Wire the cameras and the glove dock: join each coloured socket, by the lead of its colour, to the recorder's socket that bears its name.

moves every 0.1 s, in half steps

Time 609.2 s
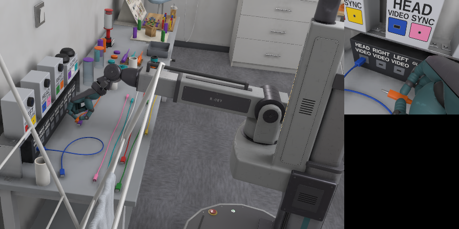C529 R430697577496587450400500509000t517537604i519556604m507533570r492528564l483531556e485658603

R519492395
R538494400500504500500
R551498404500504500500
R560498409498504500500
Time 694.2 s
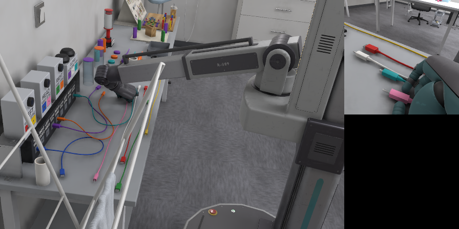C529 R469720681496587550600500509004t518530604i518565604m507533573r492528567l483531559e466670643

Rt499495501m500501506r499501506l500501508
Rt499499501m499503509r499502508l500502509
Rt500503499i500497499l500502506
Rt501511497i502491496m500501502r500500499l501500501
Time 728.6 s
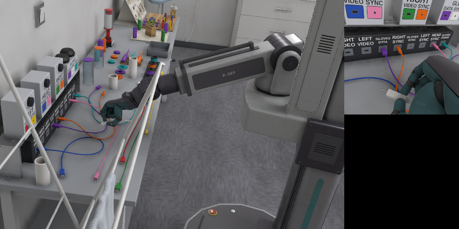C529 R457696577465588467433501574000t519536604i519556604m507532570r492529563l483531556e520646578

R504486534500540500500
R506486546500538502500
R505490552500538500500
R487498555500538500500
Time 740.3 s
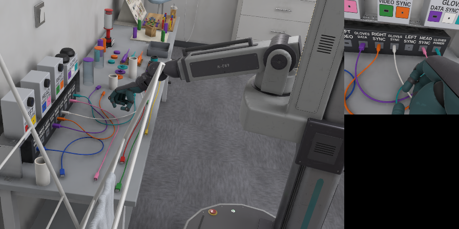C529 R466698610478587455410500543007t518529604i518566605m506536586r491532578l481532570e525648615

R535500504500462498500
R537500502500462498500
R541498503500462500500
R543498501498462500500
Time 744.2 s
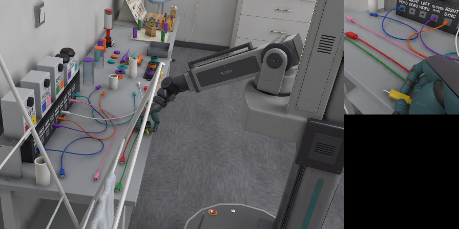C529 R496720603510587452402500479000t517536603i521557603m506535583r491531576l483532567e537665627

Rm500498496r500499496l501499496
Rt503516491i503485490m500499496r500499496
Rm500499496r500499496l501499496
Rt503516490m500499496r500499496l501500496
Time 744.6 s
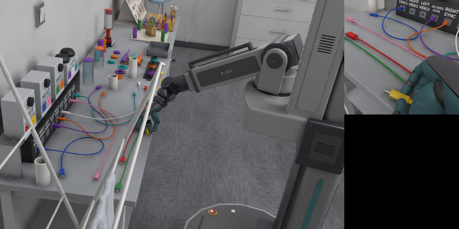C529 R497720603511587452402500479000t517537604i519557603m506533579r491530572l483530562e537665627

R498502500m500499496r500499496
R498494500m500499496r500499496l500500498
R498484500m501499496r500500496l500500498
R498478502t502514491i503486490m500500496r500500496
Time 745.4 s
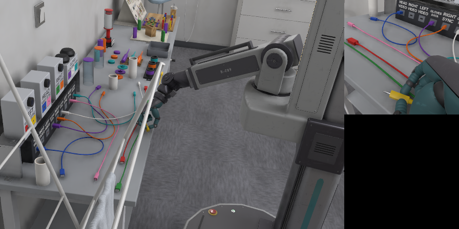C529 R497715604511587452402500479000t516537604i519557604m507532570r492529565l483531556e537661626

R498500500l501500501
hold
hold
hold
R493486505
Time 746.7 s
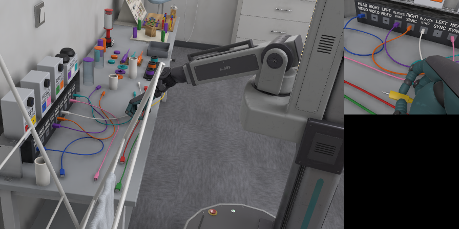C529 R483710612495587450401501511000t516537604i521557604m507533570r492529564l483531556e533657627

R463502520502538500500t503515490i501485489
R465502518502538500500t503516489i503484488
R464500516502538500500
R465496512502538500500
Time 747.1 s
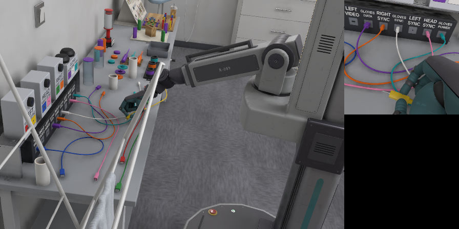C529 R475710616483587454407501538000t517537604i520557604m507533570r492529564l483531556e531657622

R467494508502538500500i503484488
R468492503500538502500
R470490501500538502500
R471486497502538500500
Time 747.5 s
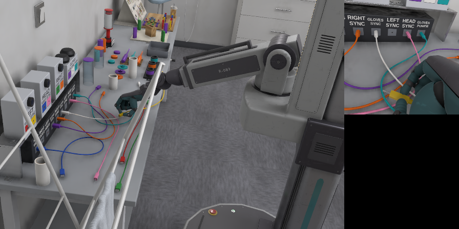C529 R469709617472587460419501559000t517537604i519557604m507533570r492529564l483531556e528656615

R472482492500538500500
R476476492500538500500
R479472495500538500500
R484468501500538500500
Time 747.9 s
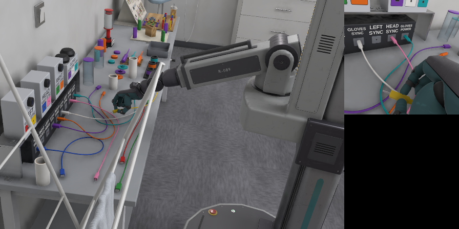C529 R462704616462588471441501581000t517537604i519557604m507533570r492529564l483531556e523652605

R490470504500536500500
R495470507502536500500
R496474513502534500500
R479482518500534500500
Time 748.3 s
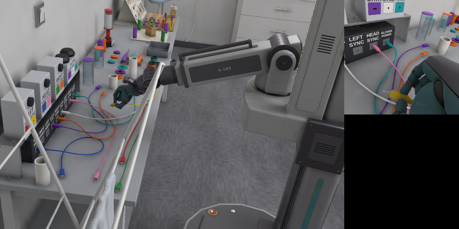C529 R461697617455588482464501593000t517537604i519557604m507533570r492529564l483531556e520647599

R455494522500534500500
R425506525500534500500
R405514528502532500500t503512493i502488492r500500498
R399518527502530500500t503507496i502492495m500500499
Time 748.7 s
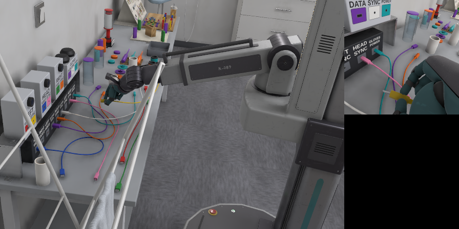C529 R450697622453588492485501599000t517537604i519557604m507533570r492529564l483531556e501648597

R405520524500528500500t503509495i502491494
R420524519500520500500t503511493i501489492
R434528515500512500500t502513492i499487491
R443534512500506500500t503515490i499487491
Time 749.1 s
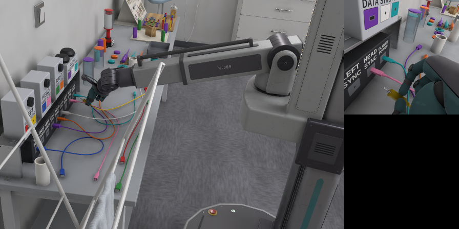C529 R429703627452588501503500600000t518541602i521552600m507533570r492529564l483531556e479653597

R447538509t501508496i501494497
R454536506t501509496i501494497
R464530504t501511494i502491495
R480516503t501513492i502489493
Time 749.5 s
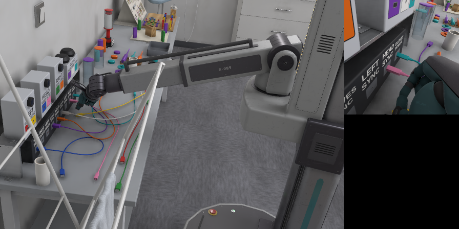C529 R419710628453588502504500600000t518542603i520551601m507532570r492529564l483531556e469660598

Rt502514490i503488491m501500500
R500500502t502515489i503488490m500500501
R500500502m500500501
R508490501t502510492i502492492m500500503r500500501l500500502
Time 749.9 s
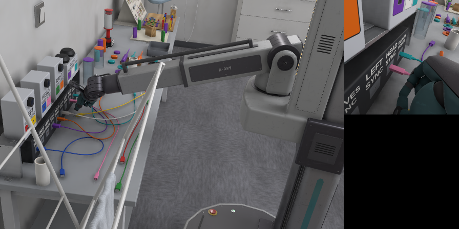C529 R419711628452588502504500600000t517542603i520551601m507532570r492529564l483531556e468661598

R518478501t501500499i500503499r500501505l500500505
R530468499t500489502i499514503m499501511r500501506l500500509
R538462500t500486502i498516504m499502510r499502511l499500509
R536486500500496502500m499503509
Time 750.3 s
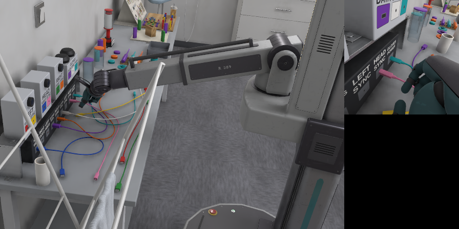C529 R424705628452588502504500600000t517534604i519562603m506533579r492530572l483531563e474655597

R531522503501490504500i499505501m500503508r499502506
R519544507500488502500t500499500m500501504l500501506
R509546507500490502500m500501503
R501530504500494502500l500501504
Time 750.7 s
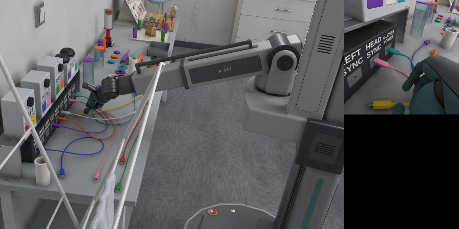C529 R429712628450587498496500600008t517529604i518567604m506536586r491532579l482532570e481661599

R500514502m500501501
hold
hold
R496500501500492500500t500501500
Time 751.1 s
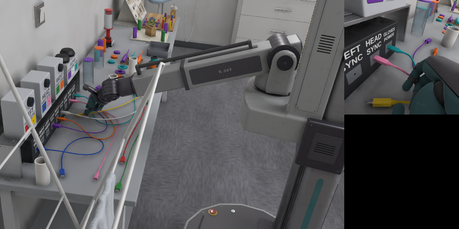C529 R429713628450587498496500600008t517529604i518567604m506536587r491532579l482532570e482663600

R492502501500482500500
R488506502498474500500
R487508504498466500500
R487508504500462500500
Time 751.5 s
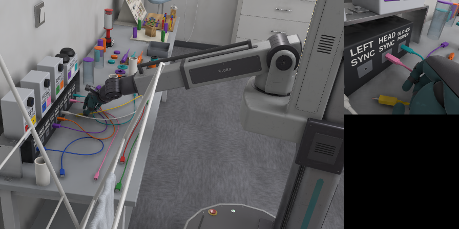C529 R426714628452587487474500597007t518530604i518567604m506536587r491532579l482532570e484664604

R486508502500462500500
R486508502498466500500
R488508502498472500500
R492512501500480500500
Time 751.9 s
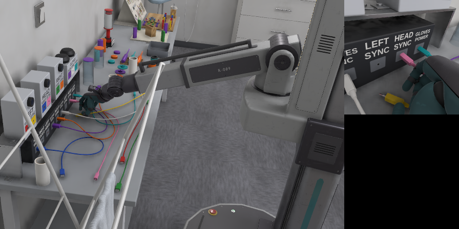C529 R424716628456587477455501589007t518530604i518567604m506536587r491532579l482532570e485665612

R494518499500490500500
R494520499
R494520499i499499501
R496516501i499498501
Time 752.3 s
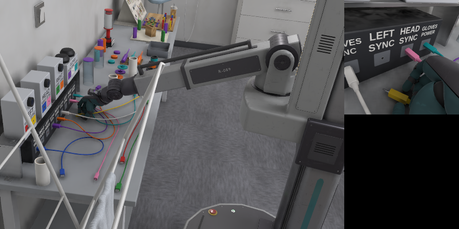C529 R423720627457587475451500587007t518530604i518567605m506536587r491532579l482532570e484668613

hold
hold
Rt501504498i501496498m500499498r501499497l501500499
Rt501509496i502492496m500498496r501499496l501499497
R500502500t501514494i502487493m500498496l502499496
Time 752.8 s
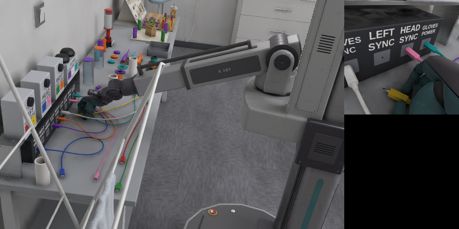C529 R423720627457587475451500587000t518534602i519562603m506535585r492531577l482532569e484669613

Rt501515494i502487493m500498496r500499496l502499496
Rt501513494i502489494m500498496r500499496l502500496
R500500502t502514493i502489495m500499496r500499496l501499496
Rt502514491i502488494m500499496r500499496l501499496
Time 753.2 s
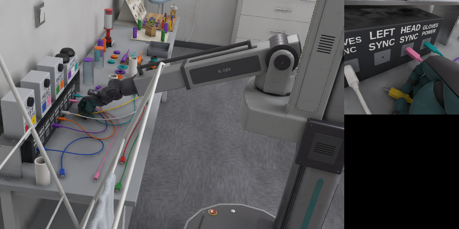C529 R423720627457587475450500587000t518538603i519558601m507533580r492530573l484531564e484669613

Rt502515491i502487493m500499496r500499496l501499496
Rt501512493i500490495m500499496r500499496
Rt501507496i499494498m500499496r500499496l500500498
Rt501509495i500492496m500499496r500499496
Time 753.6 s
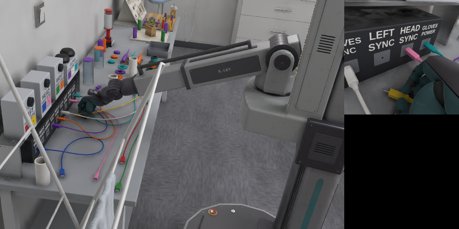C529 R423720627457587475451500587000t517538604i519558603m507532575r492529569l484530559e484669613

Rt502511494i502490495m500500496r500499496l500501499
Rt502513493i502489494r500500496l500501499
Rt503515491i503487492m500501498l500501499
Rt503517489i503486491m500501498r500500497l500501499
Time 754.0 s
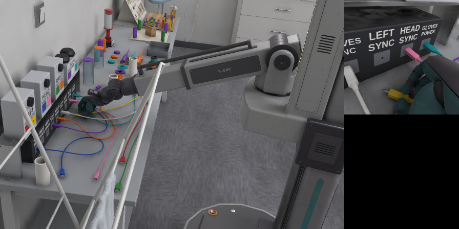C529 R423720627457587475451500587000t517538604i519558603m507532571r492529566l484531557e484669613

R500494502r499500497
R500484502i503486491
R498476500t503515491i503487492
R498476500t502511494i501491495r500500498
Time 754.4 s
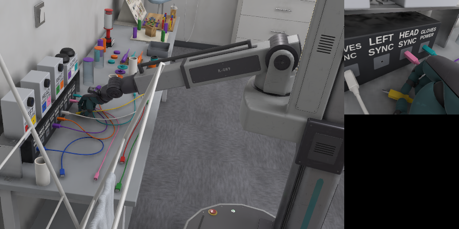C529 R423717627457587475451501587000t516538604i519558603m507533570r492529564l483531556e484666613

R498486502t502508496i501494497
R500496502
hold
hold
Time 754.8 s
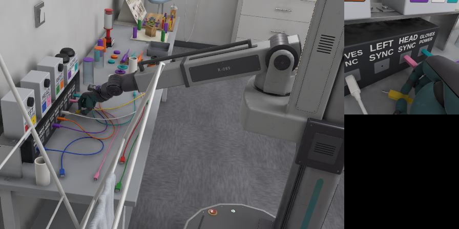C529 R423715627457587475451500587000t516538604i519558603m507533570r492528564l483531556e484664613

R500498502500506500500
R502496502500514500500
R502496500500524500500
R502494498500530500500
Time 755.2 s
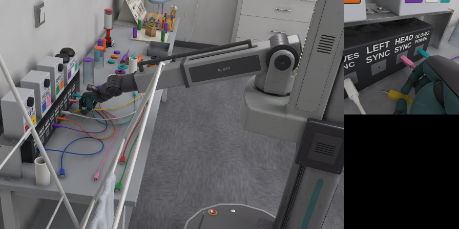C529 R423715627455587479459501591000t516538604i519558603m507533570r492528564l483531556e483664610

R502492500500534498500
R500490500502536498500
R494492499502536500500t502509495i501492496
R486492500502534500500t502511494i502491495
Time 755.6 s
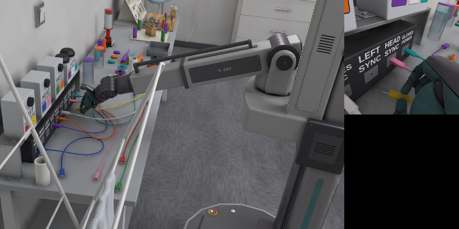C529 R423713627451587492484500599000t516538604i519558603m507533570r492528564l483531556e478663602

R482492501500534498500t502513492i502489493
R480492501500534498500t503512493i502491494
R484494501500528498500t502508495i499494496
R488496502500518500500
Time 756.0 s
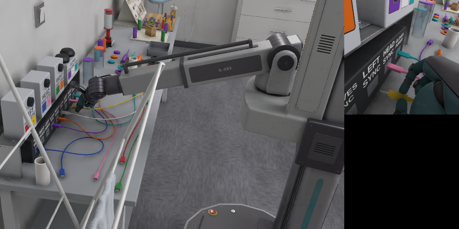C529 R420711628451587503506500600000t516538604i522558603m507533570r492528564l483531556e469661597

R494498501500510500500
Rt502508496
hold
hold
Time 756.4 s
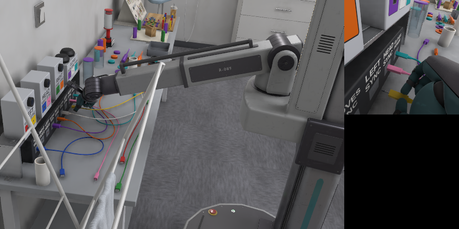C529 R419711628452587506512500599000t516538604i519558603m507533570r492528564l483531556e466661596

hold
R494500503500492500500
R488500502500486500500
R486498502500488500500
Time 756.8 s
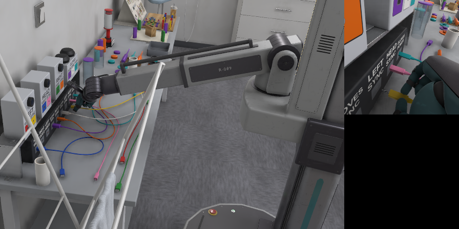C529 R417711628452587503507500600000t516538604i519558603m507533570r492528564l483531556e467661597

R488498502500494500500
R488500504
R488500504
hold
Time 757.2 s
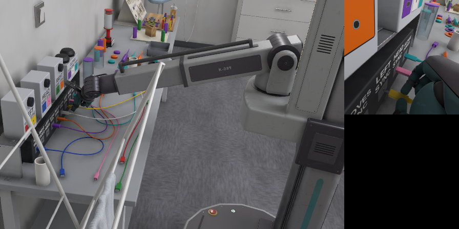C529 R415711628452587502505500600000t517538604i519558603m507533570r492528564l483531556e465661598

R498500500
Rt502510494i502491495
Rt502508496i501493497
hold
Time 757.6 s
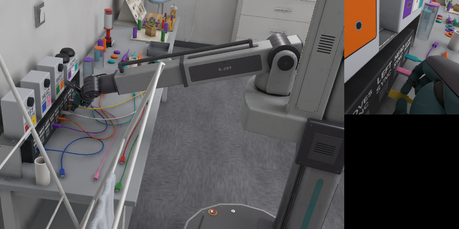C529 R415711628452587502505500600000t517538604i519558603m507533570r492528564l483531556e465661597

Rt502510494i502491495
R496500503t502509495i502492495
R492502503500498502500t502510494i502491494
R488502502t502512493i501489493
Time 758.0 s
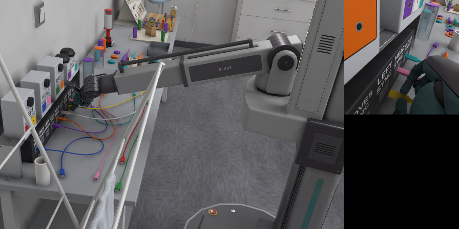C529 R414711628451587502504500600000t517538604i520558603m507533570r492528564l483531556e465661598

R486502500t503514492i502488493
Rt503515490i501487491
Rt504517488i501486490
Ri503486491
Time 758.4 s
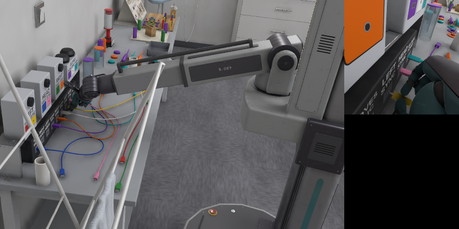C529 R413711628451587502504500600000t517538605i519557602m507533570r492528564l483531556e464662598

hold
hold
hold
Rt502518486i502488493
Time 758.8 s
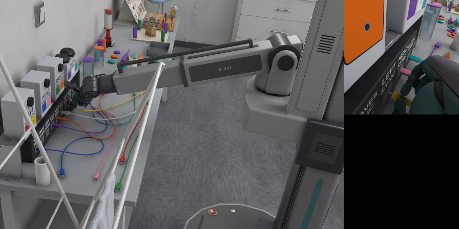C529 R413711628451587502504500600000t518537606i520556602m507533570r492528564l483531556e464662598

R500500502
R508500501
R518502499
R526500500t501514489i501493497
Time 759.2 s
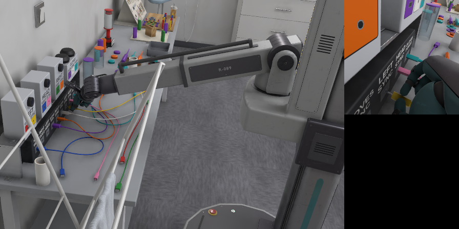C529 R415711628451587502504500600000t518537606i520556602m507533570r492528564l483531556e466662597

R530498499t501510492i500497499
R534496498
R540490497t501509493i500495497
R550482498t501508495i501493496
